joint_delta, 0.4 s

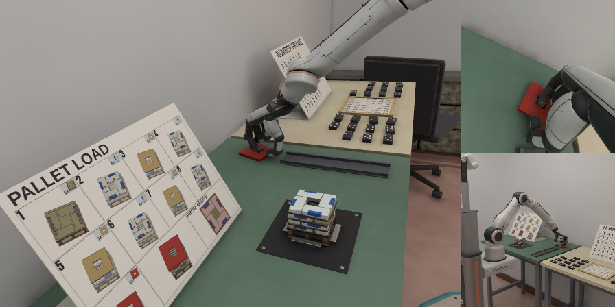R joints 3 38 92 -43 20 47, 782 -65 6, 0 0 -100, 93 -37 0, 12, tips 24 42 155, 25 87 157, 9 64 89, -14 60 80, -31 59 73. Torso joints 479. Base. Camera 419 872 483, 41 -81 -42, -90 -42 -9

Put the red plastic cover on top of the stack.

R493465512531521457488t501513495i502488494m500500500r500500500l501500500 B500500500
